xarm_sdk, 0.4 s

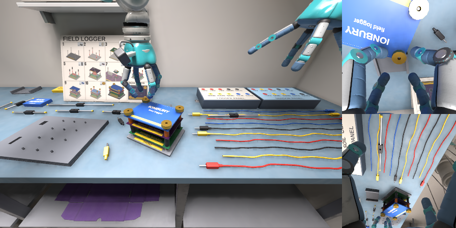R 473 -300 205, -2 15 -99, -82 56 10, 116, tips 0 -65 123, 96 0 109, 0 65 123, -96 0 109. L 488 80 125, 0 0 -100, -60 80 0, 47, tips 0 31 123, 30 0 123, 0 -30 123, -30 0 123. Base. Head 0 34. Camera 165 0 263, 82 0 -57, 0 -100 0
right.set_servo_cartesian([472.5, -300.0, 205.0, 174.0, 6.6, -124.8])
right.set_gripper_position(781)
right.move_thumb(0.0, -64.6, 123.4)
right.move_index(96.0, 0.0, 108.6)
right.move_middle(0.0, 64.7, 123.0)
right.move_ring(-96.0, 0.0, 108.6)
left.set_servo_cartesian([488.0, 80.1, 124.8, -180.0, 0.3, -143.1])
left.set_gripper_position(319)
left.move_thumb(0.0, 30.8, 122.7)
left.move_index(29.8, 0.0, 122.9)
left.move_middle(0.0, -29.9, 123.2)
left.move_ring(-30.1, 0.0, 122.9)
base.move(0.0, 0.0, 0.0)
head.move(0.1, 34.4)

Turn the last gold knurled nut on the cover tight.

right.set_servo_cartesian([472.3, -299.9, 204.9, 174.0, 6.6, -124.8])
right.set_gripper_position(780)
right.move_index(96.1, 0.0, 108.5)
right.move_middle(0.0, 64.4, 122.9)
right.move_ring(-96.1, 0.0, 108.5)
left.set_servo_cartesian([471.9, 112.3, 189.6, -180.2, 0.5, -137.0])
left.set_gripper_position(473)
left.move_thumb(0.0, 41.2, 122.5)
left.move_index(41.2, 0.0, 122.9)
left.move_middle(0.0, -41.4, 123.1)
left.move_ring(-41.5, 0.0, 122.8)
